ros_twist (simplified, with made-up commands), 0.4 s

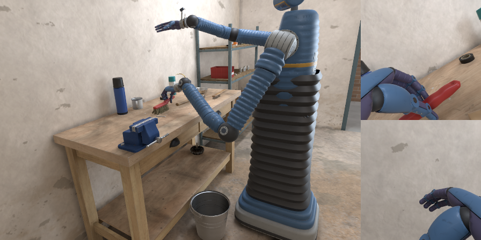R 844 164 1454, 54 80 -26, 84 -53 11, 116, tips 15 -27 139, 23 111 142, 6 111 142, -11 111 137. L 780 212 942, 44 -23 -87, -90 -11 -42, 20, tips 16 -22 146, 22 -58 140, 6 -55 143, -11 -57 137. Camera -221 1550 1340, 53 -78 -32, -84 -54 -6

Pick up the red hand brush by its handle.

right_twist: {linear: {x: 0.000, y: 0.000, z: 0.000}, angular: {x: 0.00, y: 0.00, z: 0.00}}
right_gripper: {position: 0.116}
right_thumb: {thumb_x: 0.000, thumb_y: 0.000, thumb_z: 0.000}
right_index: {index_x: 0.000, index_y: 0.000, index_z: 0.000}
right_middle: {middle_x: 0.000, middle_y: 0.000, middle_z: 0.000}
right_ring: {ring_x: 0.000, ring_y: 0.000, ring_z: 0.000}
left_twist: {linear: {x: -0.002, y: 0.004, z: 0.043}, angular: {x: 0.16, y: -0.01, z: 0.01}}
left_gripper: {position: 0.005}
left_thumb: {thumb_x: 0.000, thumb_y: 0.000, thumb_z: 0.000}
left_index: {index_x: 0.000, index_y: 0.000, index_z: 0.000}
left_middle: {middle_x: 0.000, middle_y: 0.000, middle_z: 0.000}
left_ring: {ring_x: 0.000, ring_y: 0.000, ring_z: 0.000}
